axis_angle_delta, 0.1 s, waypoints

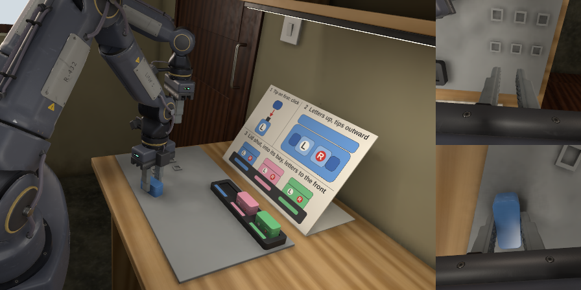R 398 43 31, 0 0 -100, 93 37 0, 30. L 507 165 170, 0 0 -100, 0 100 0, 20. Base. Camera 131 -673 531, 49 76 -43, 87 -48 13

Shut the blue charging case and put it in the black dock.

right position: 1.7 -1.0 3.0; rotation: 0.00 -0.02 1.00 15.2; gripper: 2.2
left position: -0.1 0.0 0.0; rotation: -0.89 -0.25 -0.39 0.4
base: 0.0 0.0 0.0
